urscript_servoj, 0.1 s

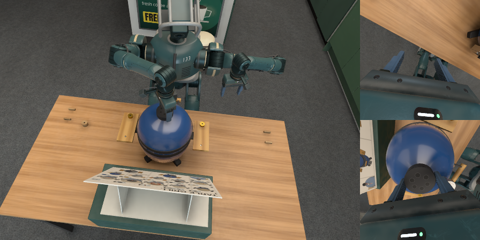R joints 126 3 -98 54 -57 106 -66, 487 -7 1101, 1 -1 -100, -87 -49 0, 71. L joints 134 80 -93 133 -56 113 -105, 254 304 1002, 1 0 -100, 26 -97 0, 78. Torso joints 258. Base. Camera 1043 63 1879, -56 0 -83, -9 99 5
servoj([2.2046, 0.0486, -1.7099, 0.9415, -1.0010, 1.8554, -1.1547]) # right
rq_move(90) # right
servoj([2.3322, 1.4008, -1.6149, 2.3267, -0.9710, 1.9692, -1.8307]) # left
rq_move(74) # left
set_torso([0.258])
set_base([0.000, 0.000, 0.0000])

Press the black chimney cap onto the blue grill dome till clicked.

servoj([2.1983, 0.0534, -1.7115, 0.9542, -1.0038, 1.8481, -1.1495]) # right
rq_move(113) # right
set_base([0.000, 0.000, 0.0002])
